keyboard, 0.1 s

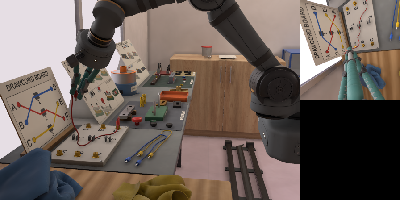R -218 232 1004, -41 81 43, 90 29 32, 15. Base. Camera 457, 0 25 97, 100 0 0

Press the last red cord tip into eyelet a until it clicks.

> a15 f11 w11 x15
